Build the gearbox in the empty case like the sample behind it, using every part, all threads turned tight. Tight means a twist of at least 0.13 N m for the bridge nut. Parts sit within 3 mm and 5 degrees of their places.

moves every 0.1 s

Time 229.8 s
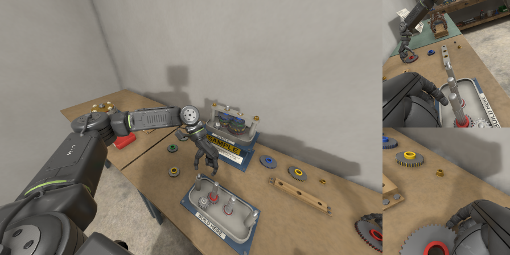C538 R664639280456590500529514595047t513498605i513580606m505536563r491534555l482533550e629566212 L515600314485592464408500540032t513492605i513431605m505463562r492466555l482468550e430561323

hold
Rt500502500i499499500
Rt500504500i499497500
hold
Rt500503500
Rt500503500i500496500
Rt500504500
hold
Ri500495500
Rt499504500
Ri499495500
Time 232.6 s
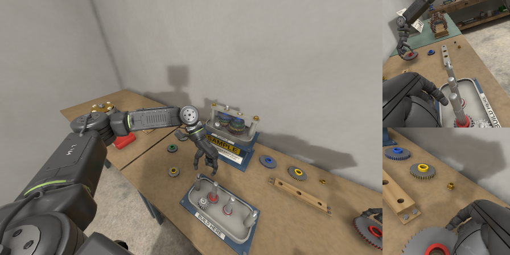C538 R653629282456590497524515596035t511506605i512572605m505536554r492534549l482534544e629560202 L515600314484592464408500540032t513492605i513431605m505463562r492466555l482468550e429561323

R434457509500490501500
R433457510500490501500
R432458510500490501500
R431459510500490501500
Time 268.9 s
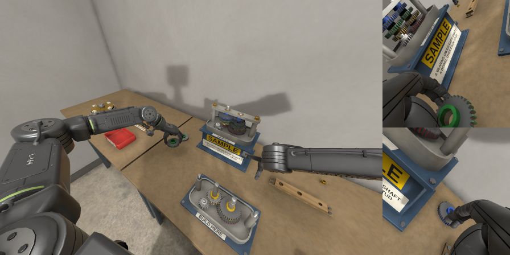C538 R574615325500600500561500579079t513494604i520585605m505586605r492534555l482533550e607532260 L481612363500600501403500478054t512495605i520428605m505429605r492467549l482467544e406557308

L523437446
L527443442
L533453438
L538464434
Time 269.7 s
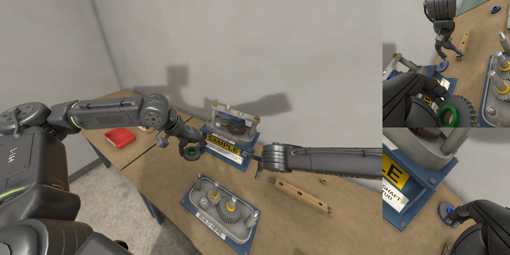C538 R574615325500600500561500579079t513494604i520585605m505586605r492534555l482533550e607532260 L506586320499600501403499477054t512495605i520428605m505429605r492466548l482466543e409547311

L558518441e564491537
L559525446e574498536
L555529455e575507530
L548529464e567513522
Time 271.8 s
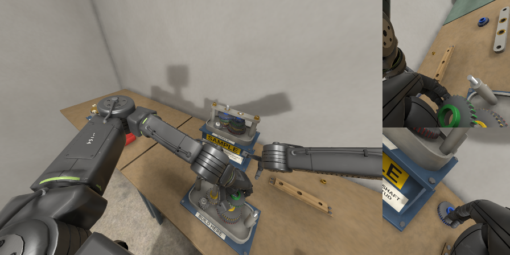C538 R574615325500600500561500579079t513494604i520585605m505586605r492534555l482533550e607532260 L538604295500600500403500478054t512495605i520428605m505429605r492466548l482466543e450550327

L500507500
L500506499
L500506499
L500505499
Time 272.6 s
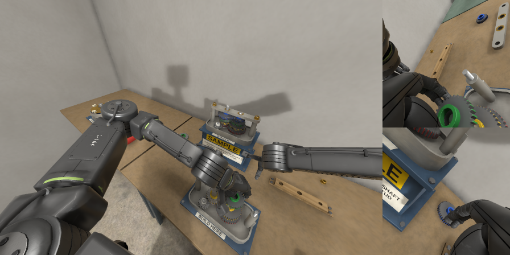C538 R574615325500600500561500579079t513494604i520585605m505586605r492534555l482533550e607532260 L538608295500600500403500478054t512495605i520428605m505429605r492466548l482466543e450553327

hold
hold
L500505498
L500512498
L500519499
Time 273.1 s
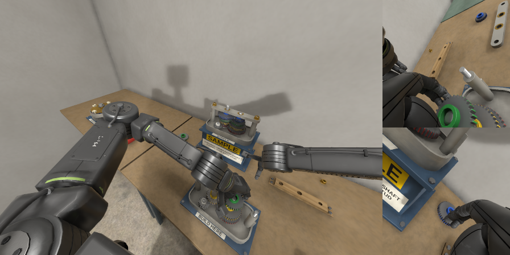C538 R574615325500600500561500579079t513494604i520585605m505586605r492534555l482533550e607532260 L538611295500600500403500478054t512495605i520428605m505429605r492466548l482466543e450555327

L499523499
L499523499
L499521499
L499515499
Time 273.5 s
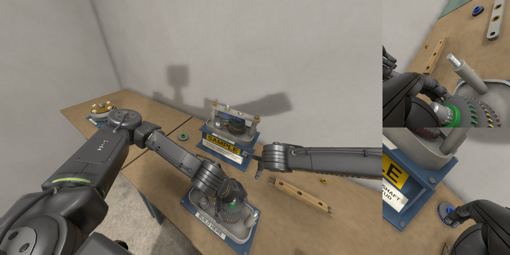C538 R574615325500600500561500579079t513494604i520585605m505586605r492534555l482533550e607532260 L538620295500600500402500478054t513495605i520428605m505428605r492466548l482466543e451561327

L499509499
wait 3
Lt501477498i498513499m500511498r500499500l500499500
Lt500490500i499505500m500505499
Lt500501500i500499500m500499500r500501500l500501500
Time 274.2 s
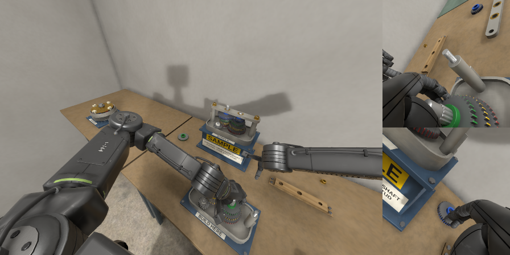C538 R574615325500600500561500579079t513494604i520585605m505586605r492534555l482533550e607532260 L538621295500600500403500478055t513496605i520428605m505428605r492465548l482465543e451563327

L499497499t500501500r500501500l500501500
L499491499t500501500i500498500m500498500e500490501
L498484500t500502500i500498500m500498500
L494478504500498500500t500504500i500495500m500495500
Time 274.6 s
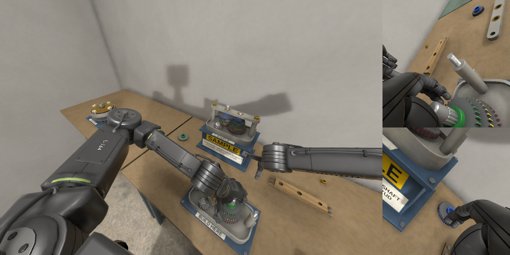C538 R574615325500600500561500579079t513494604i520585605m505586605r492534555l482533550e607532260 L538618295500600500403500478060t513498605i520425605m505425605r492466548l482466543e451561327

L488473510500495500500t500509500i500490500m500490500r500500502l501501502
L478469521500490500500m500491500r500500504l501501504
L468467532500486500500l500500503
L462468541500483500500l500500502
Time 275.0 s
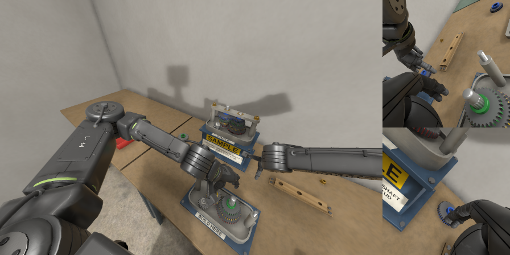C538 R574615325500600500561500579079t513494604i520585605m505586605r492534555l482533550e607532260 L529607304500600500406500465078t512506605i520416605m505416605r492466552l482467547e440554326

L460471548500481500500r500500502l500500501e449480483
L461476553500480500500l500500501
L463481556500480500500r500500502l500500501
L465487559500481501500l500500501
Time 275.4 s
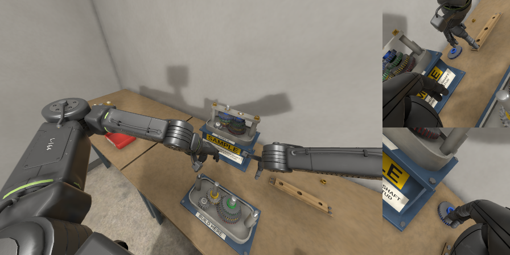C538 R574615325500600500561500579079t513494604i520585605m505586605r492534555l482533550e607532260 L516598323501600500417500444078t512506604i520416605m505416605r492466554l482467548e423549319

L467492562500481501500r500500502l500500501
L469498564500481501500l500500501
L470502564501481500500l500500501
L472508564501481500500l501500502e495502497
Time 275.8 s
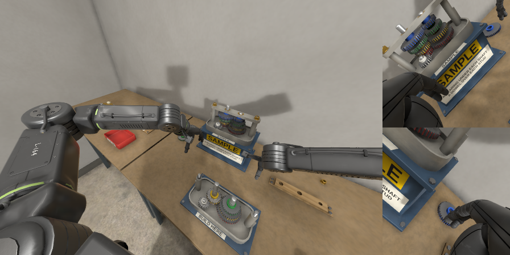C538 R574615325500600500561500579079t513494604i520585605m505586605r492534555l482533550e607532260 L505598346501600499433500426078t513506604i520416605m505416605r492466555l482467549e415550315

L474513564501481501500
L477519563501481501500
L480525562501480501500
L482531560501480500500
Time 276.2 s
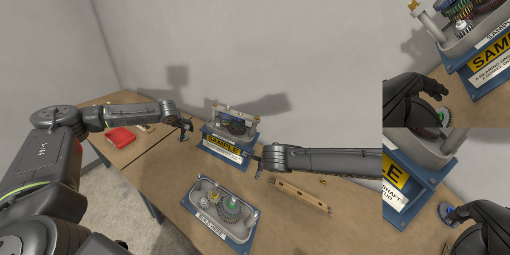C538 R574615325500600500561500579079t513494604i520585605m505586605r492534555l482533550e607532260 L496605370501600499453499412078t513506604i520416605m505416605r492466555l483467550e416552316

L485536558502481500500
L487540556502481501500
L489542553501482501500e535517516
L492540546501484501500
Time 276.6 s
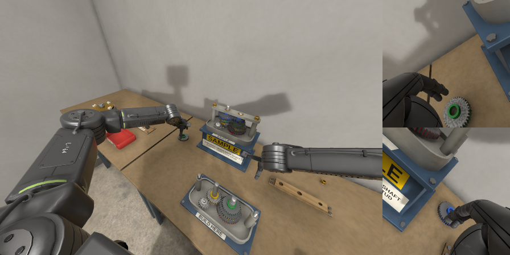C538 R574615325500600500561500579079t513494604i520585605m505586605r492534555l482533550e607532260 L491620390500600498474499403078t513506604i520416605m505416605r492466555l483467550e425557321

L494534539502486500500
L496526528502490500500
L497517519502493500500
L498510510501496501500
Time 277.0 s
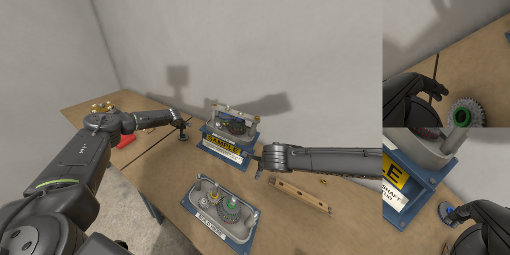C538 R574615325500600500561500579079t513494604i520585605m505586605r492534555l482533550e607532260 L489628400501600499486500401078t513506604i520416605m505416605r492466555l483467550e434562324

L500506505
L501502502501499500500
L501500500
hold
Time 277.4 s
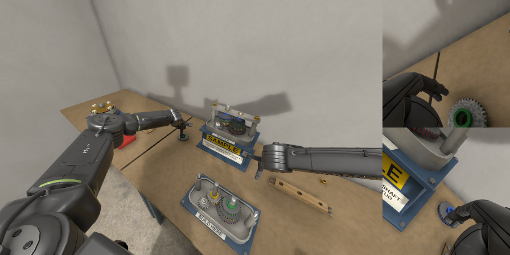C538 R574615325500600500561500579079t513494604i520585605m505586605r492534555l482533550e607532260 L489629401500600500487500401078t513506604i520416605m505416605r492466555l483467550e436563324

hold
hold
hold
L501499498
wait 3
L501495500
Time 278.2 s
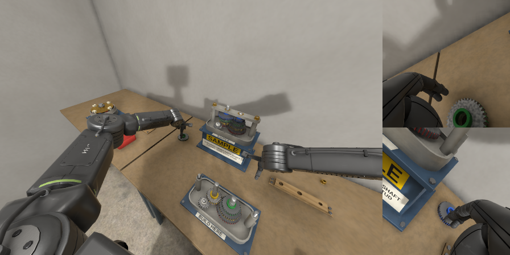C538 R574615325500600500561500579079t513494604i520585605m505586605r492534555l482533550e607532260 L489629401500600500487500401078t513506604i520416605m505416605r492466555l483467550e436564324

L501494502
L501502504
L501515505500500501500
L501523504
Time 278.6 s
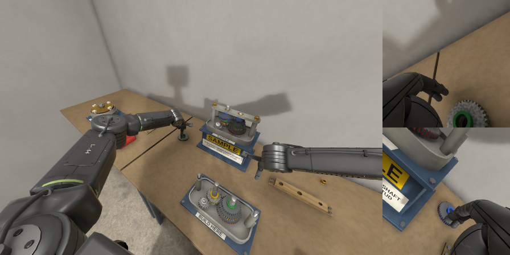C538 R574615325500600500561500579079t513494604i520585605m505586605r492534555l482533550e607532260 L490632403500600500487500401078t513506604i520416605m505416605r492466555l483467550e438565325

L502524502
L501520500
L500515499
L499510498
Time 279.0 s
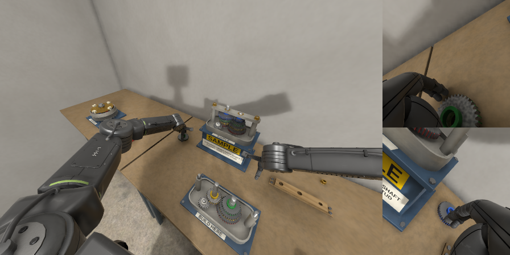C538 R574615325500600500561500579079t513494604i520585605m505586605r492534555l482533550e607532260 L490639404500600500487500401078t513506604i520416605m505416605r492466555l483467550e442569325

L500506499
hold
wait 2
Lt500497500i500503500m500502500
Lt500495500i500505500m500505500
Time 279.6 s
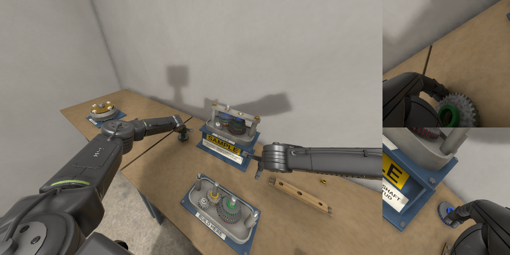C538 R574615325500600500561500579079t513494604i520585605m505586605r492534555l482533550e607532260 L490640404500600500487500401077t513506605i520416606m505416605r492466555l483467550e443570325

hold
Lt500496500i500504500m500505500
Lt500496500i500504500m500505500
Lt500500499i500504500m500505500
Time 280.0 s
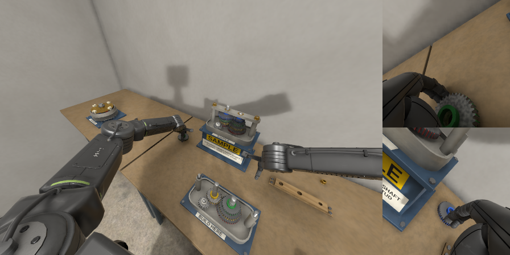C538 R574615325500600500561500579079t513494604i520585605m505586605r492534555l482533550e607532260 L490640404500600500487500401066t513501604i520423605m505421605r492466555l483467550e443570325

Lt500501500i500504500m500505500
L500499498i500499500m500505500
Lm500505500
Lt500497500i499501500m500501500
Lt500486501i499507500m500505500r500500499l500500499
Lt501475500i499512500m500511499r500500498l500500498
Lt501469498i499515500m500515498r500500497
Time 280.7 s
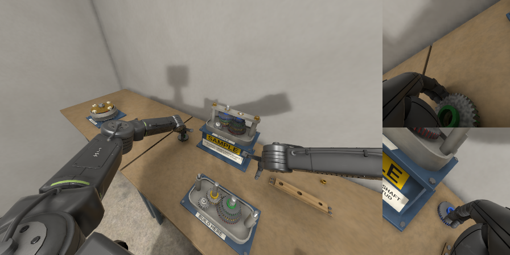C538 R574615325500600500561500579079t513494604i520585605m505586605r492534555l482533550e607532260 L490640404500600500487500401063t513499605i520425605m505424605r492466554l482467549e443570325

L500498499m500515498l500500498
L500495498t501470497i499515499m500516497r500500498l501500498
L500489497r500500498e499493501
L502481494r500500498l500500498e495489501
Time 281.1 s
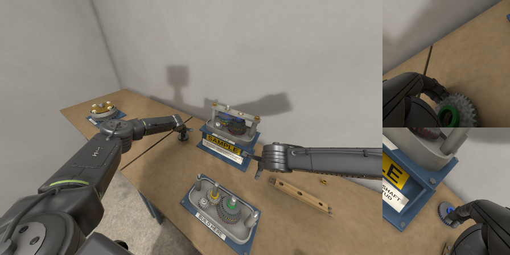C538 R574615325500600500561500579079t513494604i520585605m505586605r492534555l482533550e607532260 L490639403500600500487500401062t513499605i520425605m505425605r492467551l483467547e442569324

L507476480e487484500
L512473463m500515498r499500498l500500498e478482497
L518471446e474482495
L522469436e477482495
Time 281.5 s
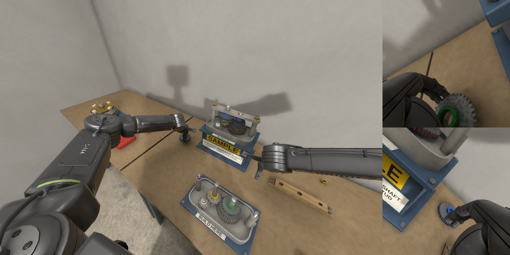C538 R574615325500600500561500579079t513494604i520585605m505586605r492534555l482533550e607532260 L495630390500600501487501401062t513499605i520425605m505425605r492467549l482467545e434563323

L525469430r500499498l500499498
L525469429499500500500
L526468428
Re500501501 L526468428e504482502
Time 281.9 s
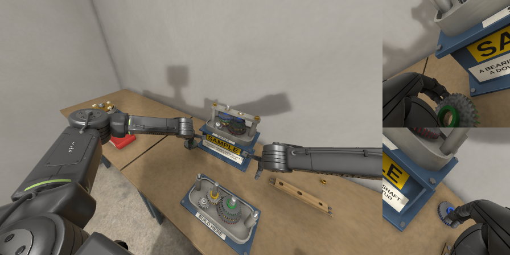C538 R574615325500600500561500579079t513494604i520585605m505586605r492534555l482533550e607532260 L504619365500600501488501401062t513499605i520425605m505425605r492466548l482466543e429558322

L526468428e513468504
L526468428r500499500l500499500e524455506
L525469428e534445504
L525469428e543438500
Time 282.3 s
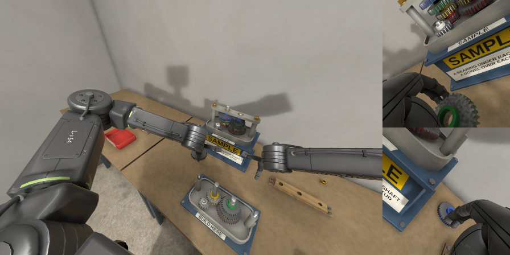C538 R574615325500600500561500579079t513494604i520585605m505586605r492534555l482533550e607533260 L513609340500600501487501401062t513499605i520425605m505425605r492465548l482465543e435545324

L524470428e552433492
L524471429r500499499e558429483
L522474434e560432474
L519480441e557440467
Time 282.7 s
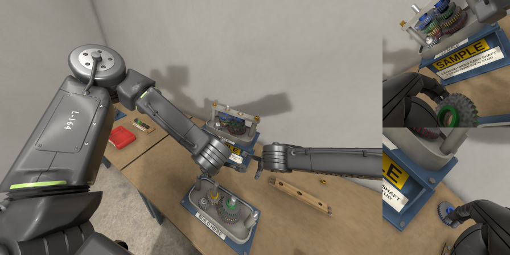C538 R574615325500600500561500579079t513494604i520585605m505586605r492534555l482533550e607532260 L521599316500600501487501401062t513499605i520425605m505425605r492464547l482465543e455520319

L515488453e547456469
L511495465e536471474
L506501479e523486485
L502503490e512495493
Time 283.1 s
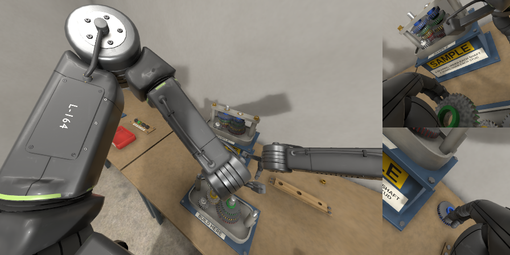C538 R574615325500600500561500579079t513494604i520585605m505586605r492534555l482533550e606532261 L525598305500600500488500401062t513499605i520425605m505425605r492464547l482465543e469508310

hold
hold
hold
hold
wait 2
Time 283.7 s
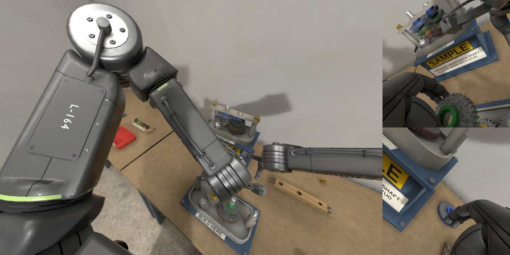C538 R574615325500600500561500579079t513494604i520585605m505586605r492534555l482533550e607532260 L525598305500600500487500401062t513499605i520425605m505425605r492464547l482465543e470507309

L499499500
hold
hold
hold
L499503499
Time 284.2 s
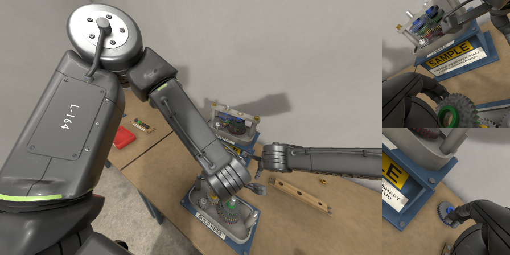C538 R574615325500600500561500579079t513494604i520585605m505586605r492534555l482533550e607532260 L525598305500600500487500401062t513499605i520425605m505425605r492464547l482465543e470507309

L499507499
L499509499
L499507499
L499506499
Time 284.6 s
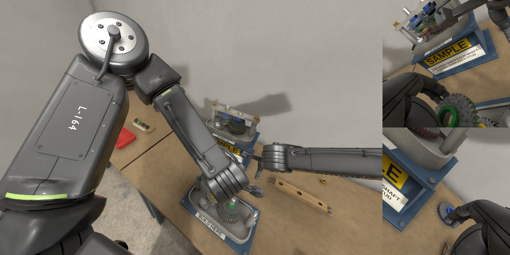C538 R574615325500600500561500579079t513494604i520585605m505586605r492534555l482533550e607532260 L525602305500600500487500401062t513499605i520425605m505425605r492464547l482465543e472509310

L499506499
L499505499
L499503499
L499501499
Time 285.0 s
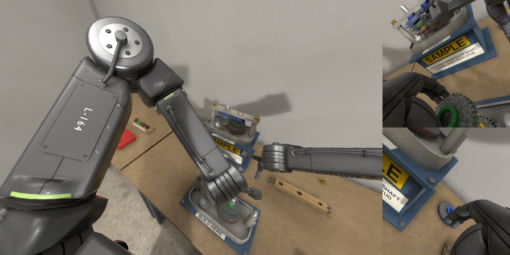C538 R574615325500600500561500579079t513494604i520585605m505586605r492534555l482533550e607532260 L525604305500600500487500401062t513499605i520425605m505425605r492464547l482465543e473511311

hold
hold
hold
L499505499
L499512499t502471497i498515499
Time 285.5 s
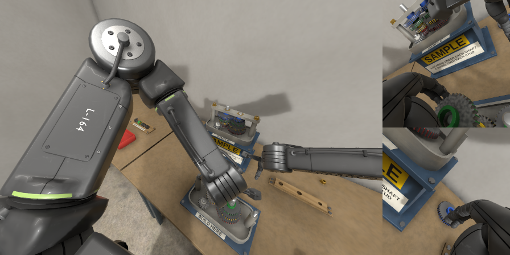C538 R574615325500600500561500579079t513494604i520585605m505586605r492534555l482533550e607532260 L525605305500600500487500401062t513499605i520425605m505425605r492464547l482465543e473511311

L499519499
L499523499e514516506
L499525499e515517506
L499525499500500499500e514518506
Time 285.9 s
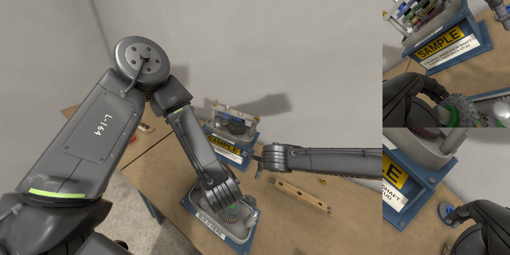C538 R574615325500600500561500579079t513494604i520585605m505586605r492534555l482533550e607532260 L525614305500600500487500401062t513499605i520425605m505425605r492464547l482465543e478517313

L499523499
L499519499
L499513499
L499507498
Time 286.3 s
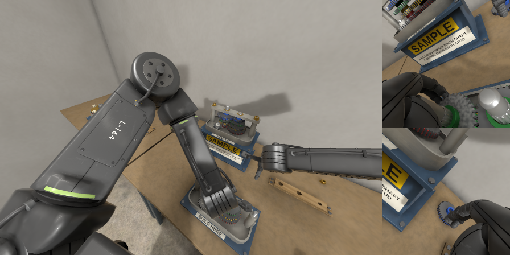C538 R574615325500600500561500579079t513494604i520585605m505586605r492534555l482533550e607533260 L525621305500600500488500401062t513499605i520425605m505425605r492464547l482465543e482523315

hold
L499500499
L499499499
hold
hold
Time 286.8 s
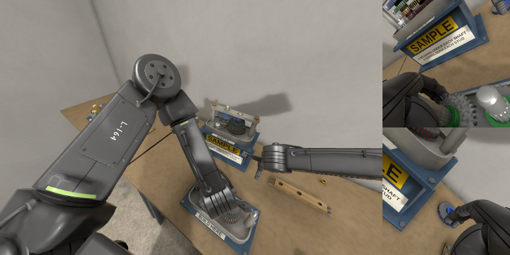C538 R574615325500600500561500579079t513494604i520585605m505586605r492534555l482533550e607533260 L525622305500600500488500401062t513499605i520425605m505425605r492464547l482465543e483524316

R505498505500499500500t500504500i500496500m500498500 Lt500478499i499511500m500511499
R513496513499497501500t500506500i500494500m500495500e507509496 Lt500492501i500504501m500504500
R528497527498495501500i500495500e510516495 L499498499t500501500i500499500m500499500
R542500538498494501500i500497500m500495500e508519498 L499496499t500501500i500499500m500499500
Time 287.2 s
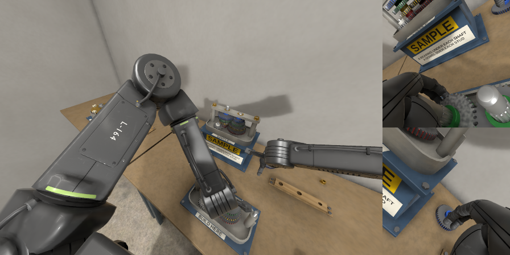C538 R579614330499600498559502581069t513499604i520580605m505582605r492534555l482533550e609535259 L525621305500600500488500401064t514501605i520424606m505424605r492464547l482465543e483524316

R552508548498493501500t499505500i500497500m500498500e502522505 L499490499t500501500i500498500m500498500
R555517551499492501500t499500500i500499500m500498500e496528513 L498483500t500502500i500498500m500498500
R551524548499492501500e490533519 L490477504t500504500i500494500m500494500r500501501l500500501
R543526541500492500500e486536522 L479474511500502500500t500502500i500495500m500495500r500502503l500501503
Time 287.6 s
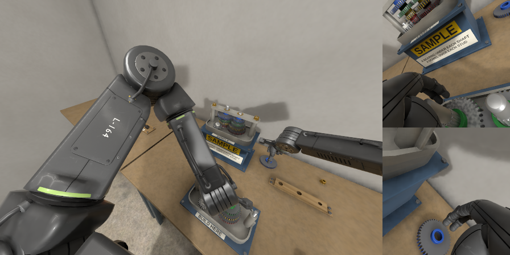C538 R597620347497600495551506586065t512500604i520578605m505579605r492534555l482533550e608544263 L524616305500600500488500401070t513503605i520420605m505421605r492464547l482465543e479520315

R532523530500494500500 L462472524500504500500t499501500r500501505
R521518521500496500500 L449473535500505500500l501502504
R511511512499498500500 L443477545500506500500r500500502e395500500
R506506506499499500500 L444484553500507500500r500500502l500501503e386526498
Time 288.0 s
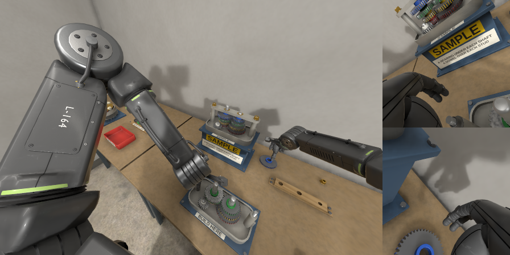C538 R607627356496600493545508589066t512500604i520578605m505579605r492534555l482533550e603554268 L509607317501600500482500402075t513504604i520417605m505417605r492466552l482467548e450513315

R502502503499500501500 L448495561500507500500e390550495
R501501501498500501500 L453504565501506500500r500500502e408562490
R501500500498500501500 L462511563501505501500l501500501e433558489
R500500499498500501500 L470513556501504501500r500500502e459550491
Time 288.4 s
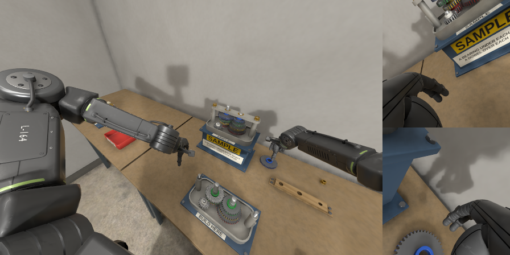C538 R608628357495599490545511589066t512500604i520578605m505579605r492534555l482533550e603556269 L493607339501600499473499404075t513504604i520417605m505417605r492466554l482467549e416532312

L479512543501503501500e477536495
R500499498498500501500 L486509531e488525498
R500499498498500501500 L492505518501501500500e496516500
R500499498498500501500 L496502509501501500500e497511500
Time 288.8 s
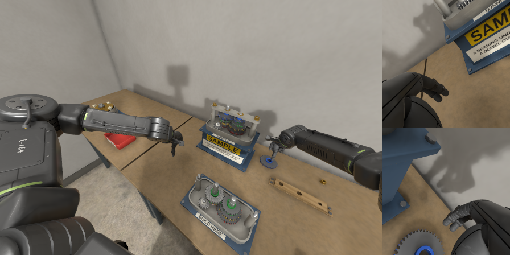C538 R608628357494599488545513588066t512500604i520578605m505579605r492534555l482533550e601556270 L486611352500600499470499404075t513504604i520417605m505417605r492466555l483467550e409543310

L499500503
L500500501
hold
hold
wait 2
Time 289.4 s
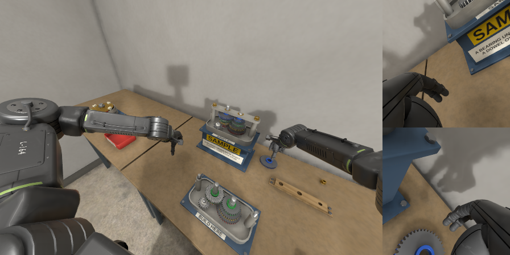C538 R608628357494599487545514588066t512500604i520578605m505579605r492534555l482533550e601557270 L486611354500600500470500405075t513504604i520417605m505417605r492466555l483467550e409544310

hold
L501499498
hold
L501499498
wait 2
R501496499
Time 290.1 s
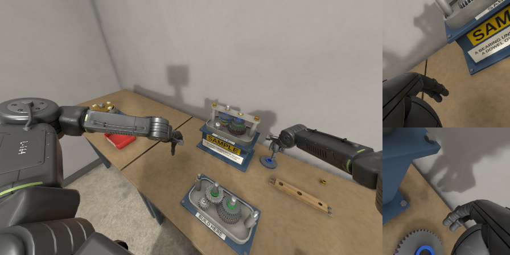C538 R608628357494599487545514588066t512500604i520578605m505579605r492534555l482533550e601557270 L486611353500600500470500405075t513504604i520417605m505417605r492466555l483467550e409544310

R502495499
R502503499
R502515499
R501524499500500501500
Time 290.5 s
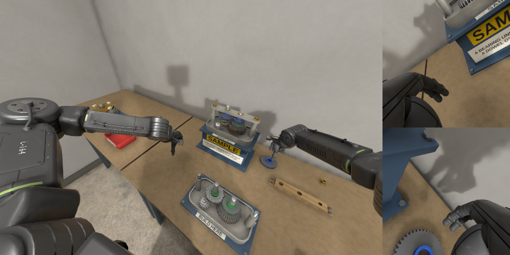C538 R609629358494599487545515588066t512500604i520578605m505579605r492534555l482533550e601558271 L486611354500600500470500405075t513504604i520417605m505417605r492466555l483467550e409544310

R501525499
R500522498
R500518498
R500512498
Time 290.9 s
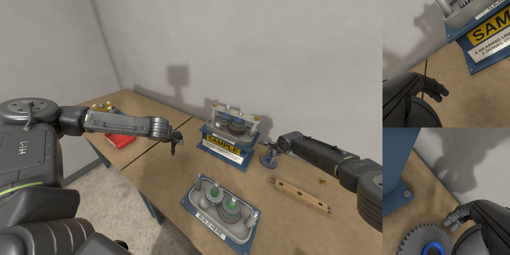C538 R609638358493599487545515588066t512500604i520578605m505579605r492534555l482533550e598564271 L486611353500600500470500405075t513504604i520417605m505417605r492466555l483467550e409544310

R500507498
R499503498
hold
hold
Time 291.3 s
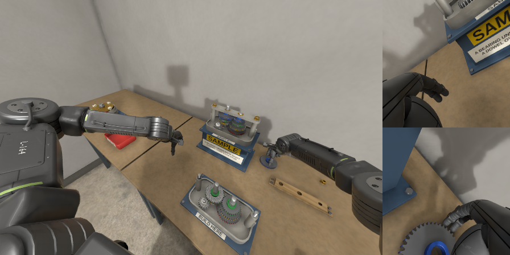C538 R609639358493599487545514588066t512500604i520578605m505579605r492534555l482533550e598566272 L486611354500600500470500405075t513504604i520417605m505417605r492466555l483467550e409544310

Rm501500500
hold
Rt500504500i500497500m501497500
Rt500506500i500495500m501494500
Ri500495500
Rt500505500i500495500m500495500
